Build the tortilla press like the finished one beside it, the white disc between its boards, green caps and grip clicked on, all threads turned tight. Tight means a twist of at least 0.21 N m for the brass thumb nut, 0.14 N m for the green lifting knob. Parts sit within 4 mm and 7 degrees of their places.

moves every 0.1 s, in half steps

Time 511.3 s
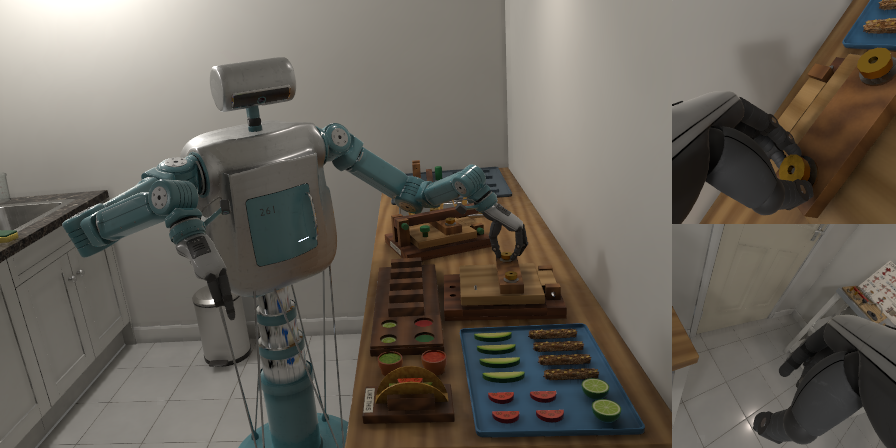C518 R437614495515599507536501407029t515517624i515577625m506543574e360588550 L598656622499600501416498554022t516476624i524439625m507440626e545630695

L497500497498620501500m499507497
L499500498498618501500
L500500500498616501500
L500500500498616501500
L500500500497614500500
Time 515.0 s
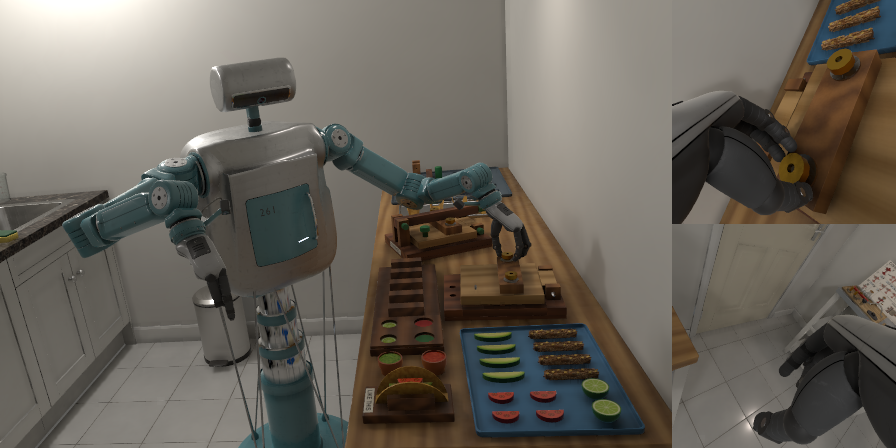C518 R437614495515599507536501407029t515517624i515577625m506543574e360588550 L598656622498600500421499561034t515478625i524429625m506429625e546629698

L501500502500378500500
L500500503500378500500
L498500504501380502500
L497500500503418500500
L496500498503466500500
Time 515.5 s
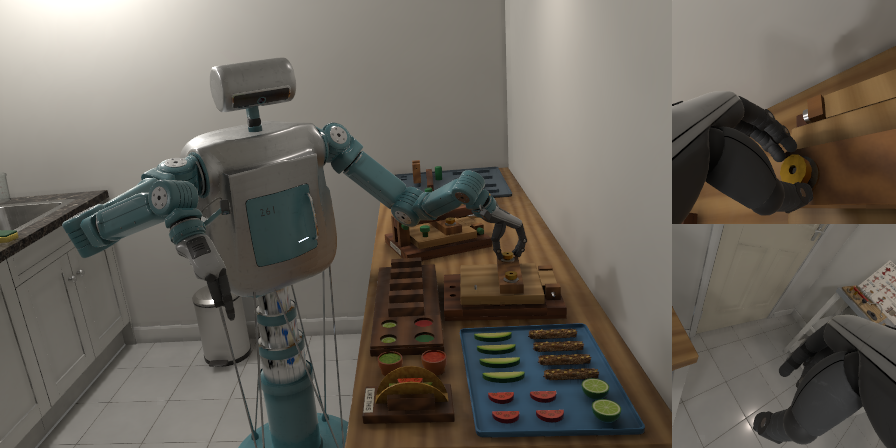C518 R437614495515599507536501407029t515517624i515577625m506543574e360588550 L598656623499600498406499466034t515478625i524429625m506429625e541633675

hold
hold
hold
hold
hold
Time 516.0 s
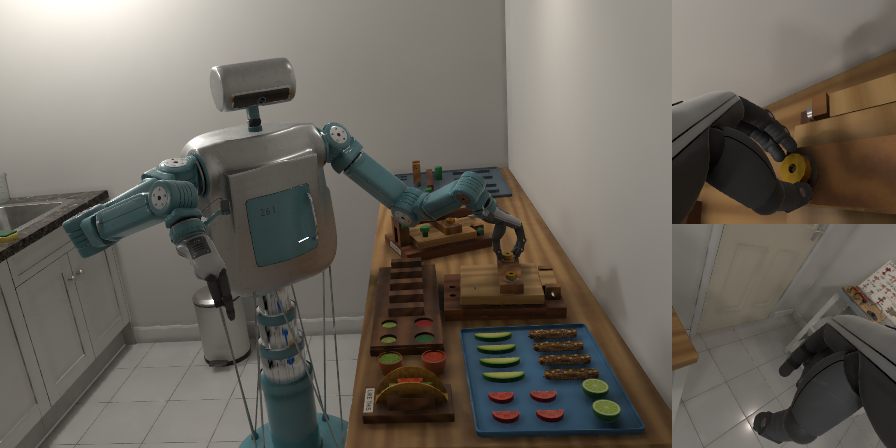C518 R437614495515599507536501407029t515517624i515577625m506543574e360588550 L598656623499600499407499463034t515478625i524429625m506429625e541633674

L502502499
hold
hold
hold
Lt500495500i500504500m500504500
Lt500494500i500505500m500505500
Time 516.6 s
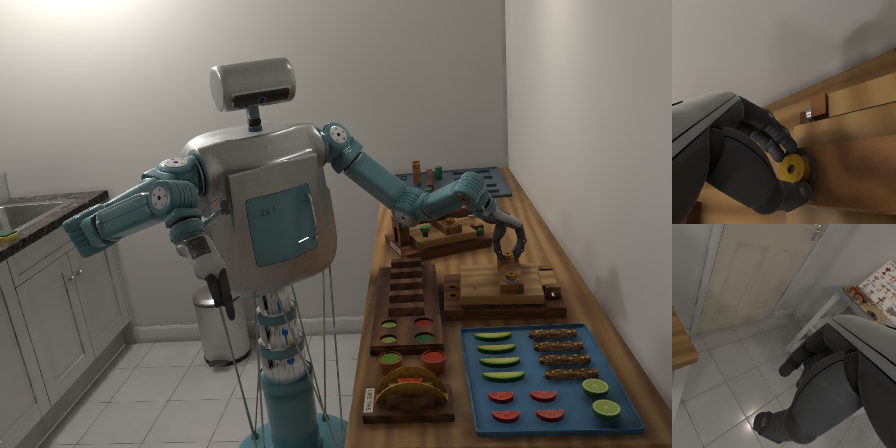C518 R437614495515599507536501407029t515517624i515577625m506543574e360588550 L598657623499600499407499463031t515477625i524430625m506430625e541633674

Lt500498500i500505500
Lt500500499i500505500m500505500
Li500505500m500505500
Li500505500m500505500
Li500505500m500505500
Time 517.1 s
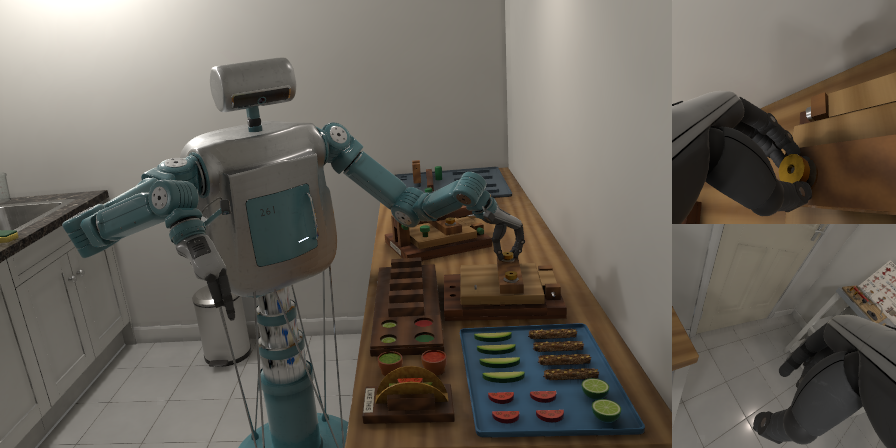C518 R437614495515599507536501407029t515517624i515577625m506543574e360588550 L598657623499600499407499463025t515477624i524437626m506438625e541633674

Li500500499m500505500
Li500502500m501500500
Lt500494499i499503499m500501499
Lt501490499i499506499m500502498
Lm500504498
L499500498500518500500
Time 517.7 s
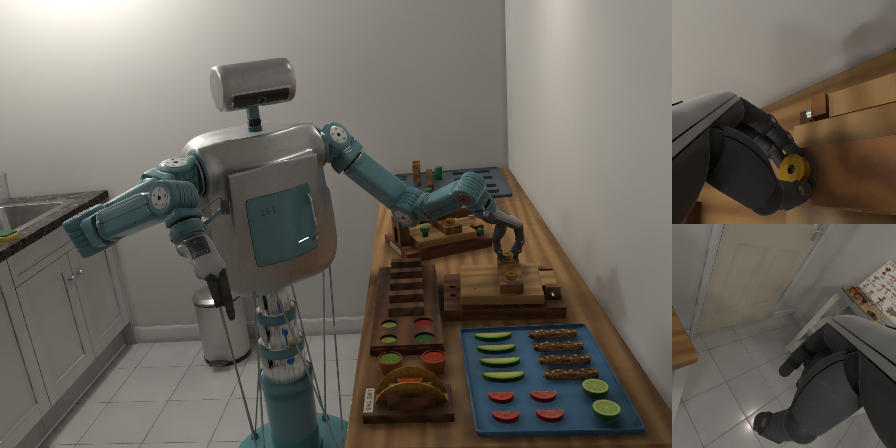C518 R437614495515599507536501407029t515517624i515577625m506543574e360588550 L598657623499600499407499463022t515476624i524438626m506439625e541633674

L500500497500562500500
L502500496500602500500i499506498
L500500497500620500500e519484603
L499500496500622500500t501490498m499505498
L498502494498620501500t500489497i499507498
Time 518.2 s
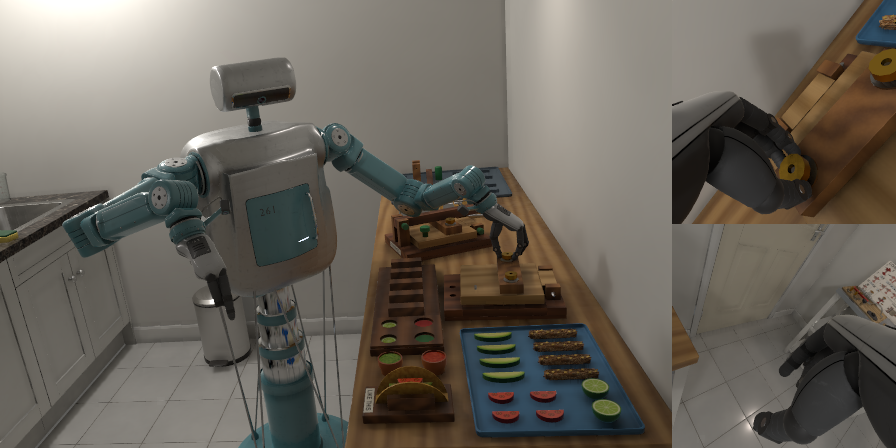C518 R437614495515599507536501407029t515517624i515577625m506543574e360588550 L598657622499600501411498546022t515476625i524438626m506439625e545631695

L496500495498620501500t500488497i499508498
L497500497498618501500m500505498
L497500497498616501500
L496500498500616500500
L496500498500614500500
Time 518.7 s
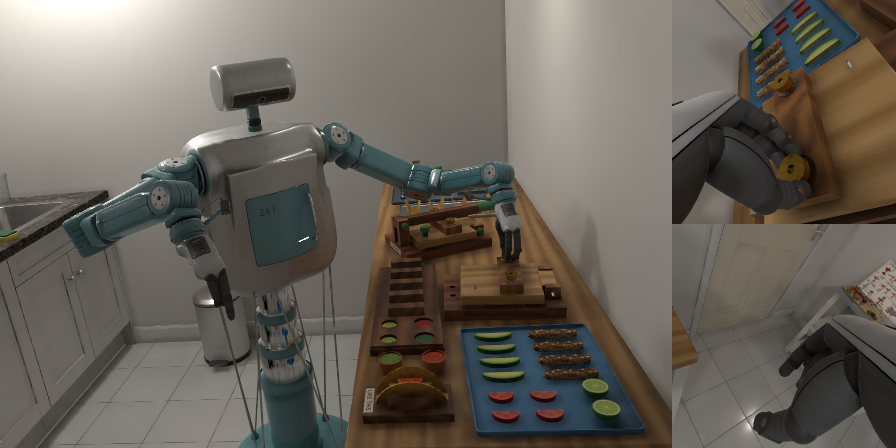C518 R437614495515599507536501407029t515517624i515577625m506543574e360588550 L598657622499600502498498600021t515475624i524438626m506440625e552620695

L496500498500608500500
L496502501499602498500
L496500501499574498500
L497500500500534500500
hold
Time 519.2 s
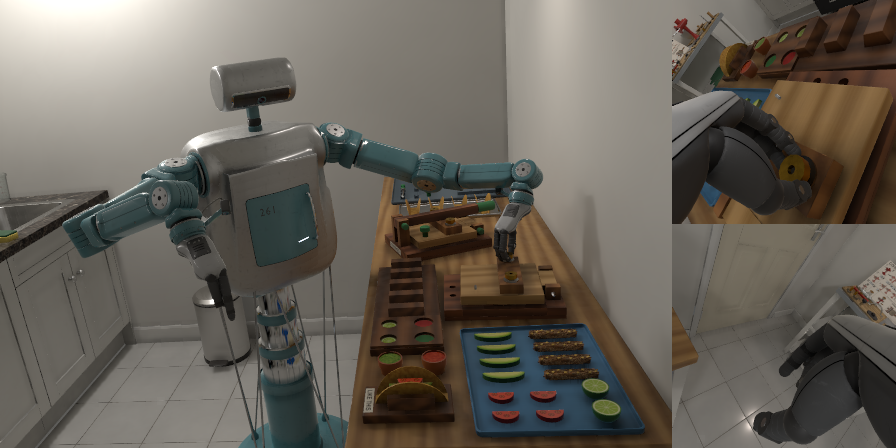C518 R437614495515599507536501407029t515517624i515577625m506543574e360588550 L597657622500600501565499576022t515476624i524439626m506440625e557609675

hold
Li499506498m500504499
Lt500494499i499503499m500502499
Lt500501500i500499500m500499500
hold
Lt500501500i500498500m500498500
L500500500500502500500t500502500i500498500m500498500
Lt500503500i500496500m500496500
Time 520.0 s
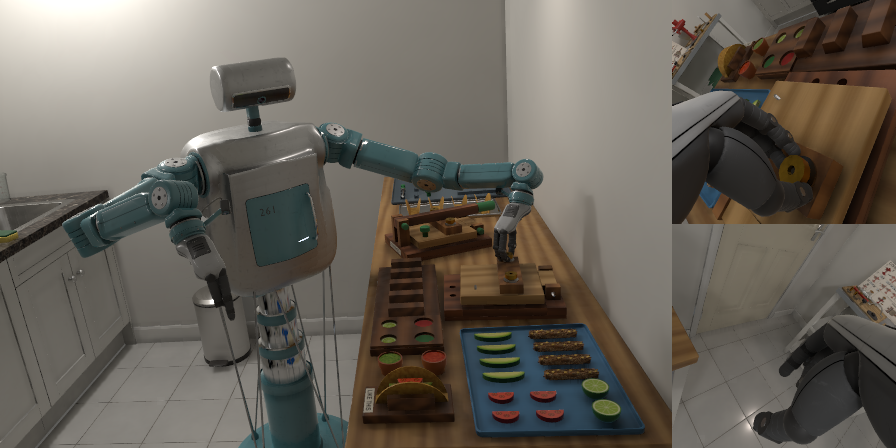C518 R437614495515599507536501407029t515517624i515577625m506543574e360588550 L597657622500600501566499575026t515478624i524437626m506438625e557608675

Lt500505500i500492500m500491500
Lt500502500
Lt500499500
Lt500496500
L502500499500474500500
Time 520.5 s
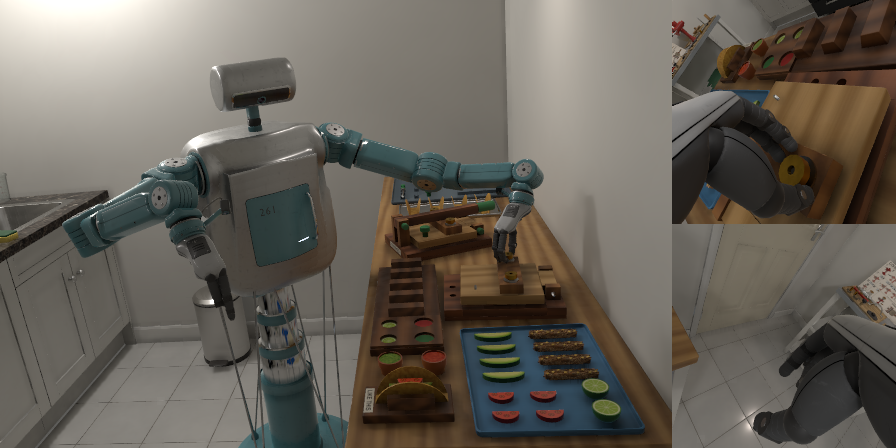C518 R437614495515599507536501407029t515517624i515577625m506543574e360588550 L597657622500600501566499575036t515480624i524429626m506429625e557608675

L503500500500436500500
L503500503500410500500
L503498503500396500500
L503498500498388501500e471542582
L502498499498386501500
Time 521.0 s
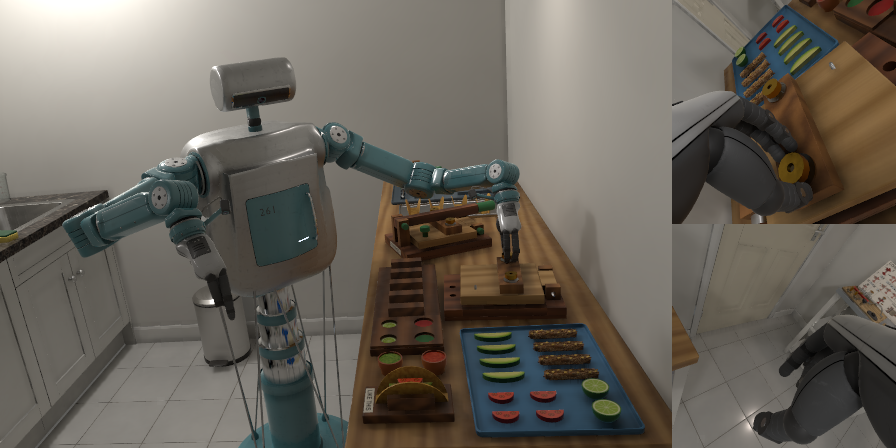C518 R437614495515599507536501407029t515517624i515577625m506543574e360588550 L598657622500600502492498600034t515478624i524429626m506429625e552620696

L502498499498386501500
L500500500497384500500
L500500500497398500500
L502498499499440498500
L502498499500478500500
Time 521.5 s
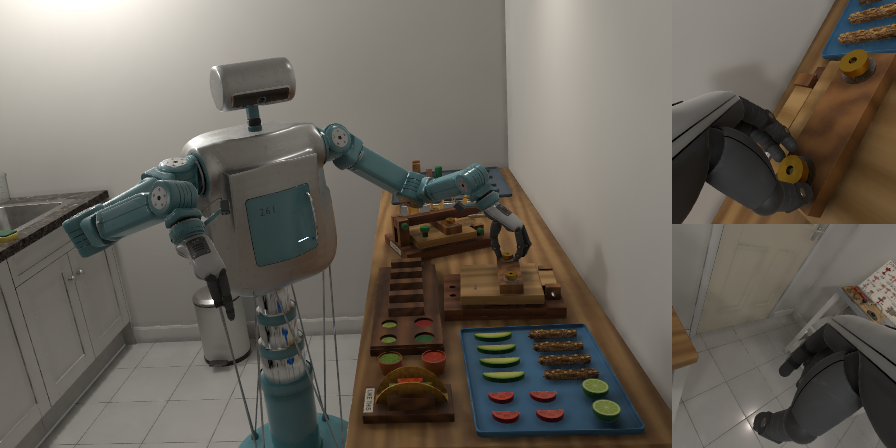C518 R437614495515599507536501407029t515517624i515577625m506543574e360588550 L598656622499600500418499557034t515478624i524429626m506429625e547627699

hold
hold
hold
Lt500499500i500503500
Lt500495500i500507500m500504500
hold
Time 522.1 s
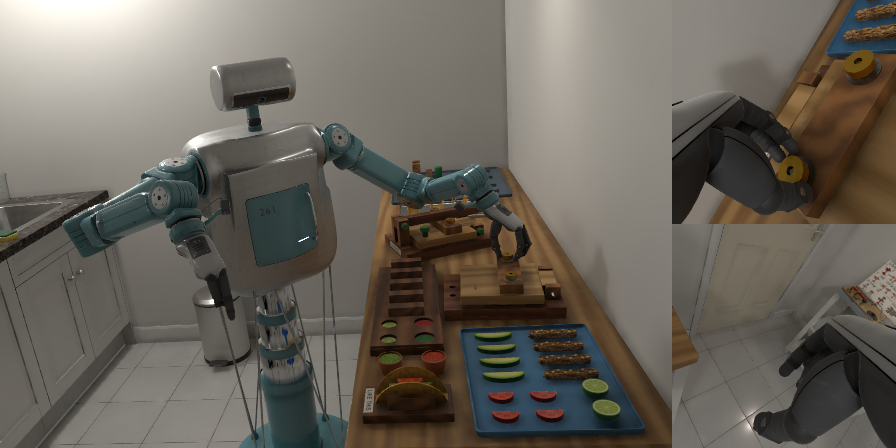C518 R437614495515599507536501407029t515517624i515577625m506543574e360588550 L598656622498600500417499556030t515477625i524433626m506431625e547628698

Lt500499500i500507500m500504501
Li500507499m500504500
Lt500501500i500507500m500505500
Li500502500m500506500
Lm500505500
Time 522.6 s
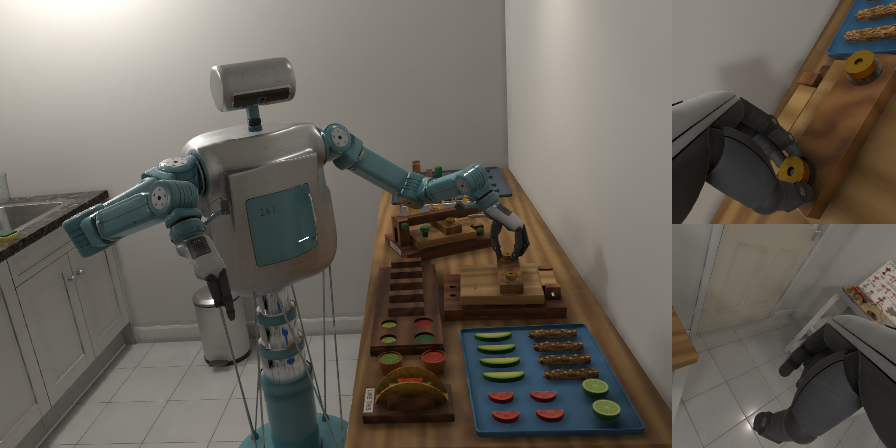C518 R437614495515599507536501407029t515517624i515577625m506543574e360588550 L598656622499600500417499556025t515478625i525439626m506437626e547627698

Li499500499m500505500
Lt500493499i499506499m500501499
Lt501488498i499508498m500503498
Lt501487497i499509498m500504497
L500502500500502500500t501487498m500505498
L500502500500528500500t501487497i498509497
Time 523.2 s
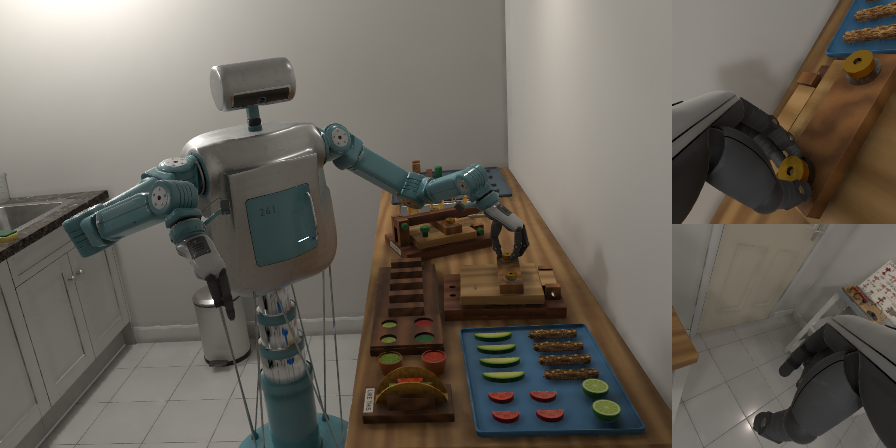C518 R437614495515599507536501407029t515517624i515577625m506543574e360588550 L598657622499600500419499558022t515476625i525440626m506439625e547627698

L499502498500562500500m500505498
L499502498500584500500e515476517
L499500498500592500500t500485496i498509497m500506497
L497500500500592500500t499484496i498510497m500507498
L497500500500592500500t497484496
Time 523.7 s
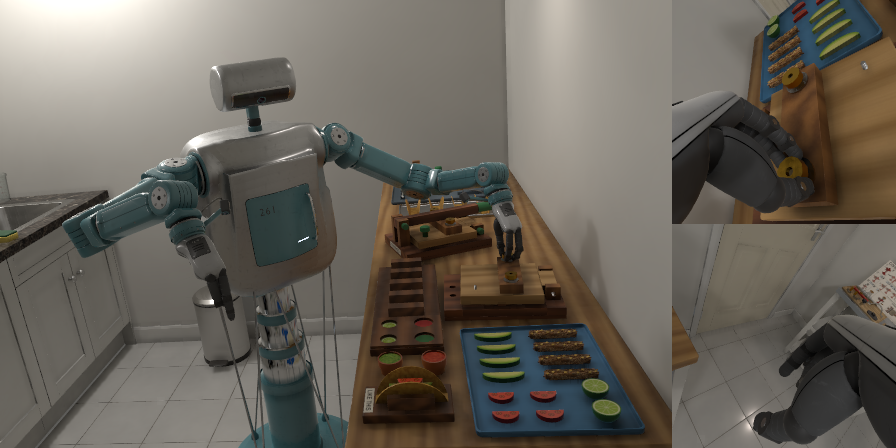C518 R437614495515599507536501407029t515517624i515577625m506543574e360588550 L597657621499600502482498598019t519475624i525442626m506439625e551621700

L498500501499592498500t496485496i498508497
L498502501499592498500t494485496m500506497
L499500498500568500500
hold
L500500497500508500500t490485496i499506498
